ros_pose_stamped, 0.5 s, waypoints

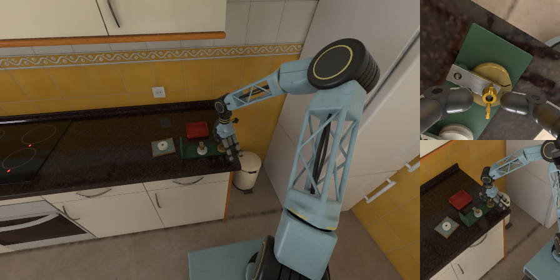R 699 1 47, 0 0 -100, -91 -41 0, 29, tips 0 -31 158, 30 122 160, 0 21 158, -30 120 161. Camera 21 189 764, 71 -12 -70, -17 -99 0
pose: {position: {x: 0.6987, y: 0.0005, z: 0.0466}, orientation: {x: 0.840, y: -0.543, z: 0.002, w: 0.001}}
gripper: {position: 0.0286}
thumb: {thumb_x: 0.0000, thumb_y: -0.0306, thumb_z: 0.1578}
index: {index_x: 0.0303, index_y: 0.1216, index_z: 0.1598}
middle: {middle_x: 0.0000, middle_y: 0.0213, middle_z: 0.1582}
ring: {ring_x: -0.0303, ring_y: 0.1203, ring_z: 0.1610}

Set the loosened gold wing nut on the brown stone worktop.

pose: {position: {x: 0.6978, y: 0.0009, z: 0.0450}, orientation: {x: 0.840, y: -0.543, z: 0.004, w: -0.002}}
gripper: {position: 0.0287}
thumb: {thumb_x: 0.0000, thumb_y: -0.0277, thumb_z: 0.1567}
index: {index_x: 0.0303, index_y: 0.1248, index_z: 0.1567}
middle: {middle_x: 0.0000, middle_y: 0.0247, middle_z: 0.1600}
ring: {ring_x: -0.0303, ring_y: 0.1250, ring_z: 0.1573}
